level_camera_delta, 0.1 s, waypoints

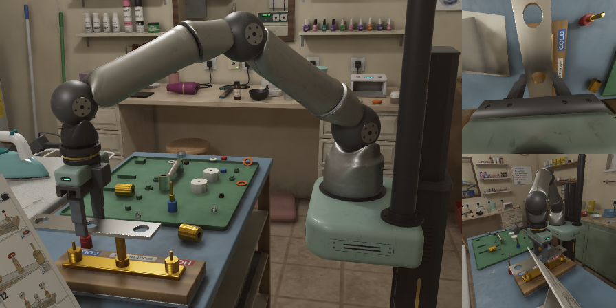R -271 398 812, 0 100 0, 23 0 97, 53. Base. Camera 538, -1 32 95, 100 3 0

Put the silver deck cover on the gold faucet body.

R530500510500501500490 B500500500
